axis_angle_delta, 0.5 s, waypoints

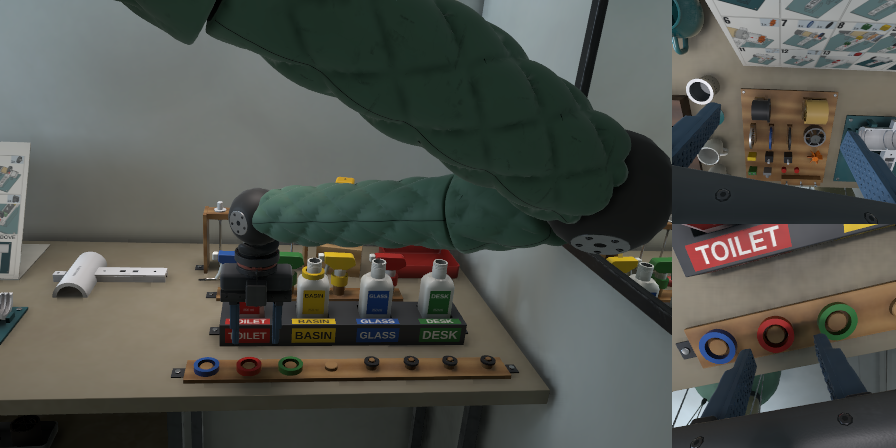R 547 -306 873, 0 0 -100, 19 -98 0, 54. L 717 569 1107, 0 0 -100, 0 -100 0, 110. Base. Camera -257 -467 1383, 93 5 -35, 8 -99 7

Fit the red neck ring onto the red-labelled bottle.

right position: -0.6 1.0 -1.9; rotation: 0.91 -0.41 -0.03 0.1
left position: 0.0 0.0 0.0; rotation: 0.89 0.44 0.06 0.1
base: 0.0 0.0 0.0
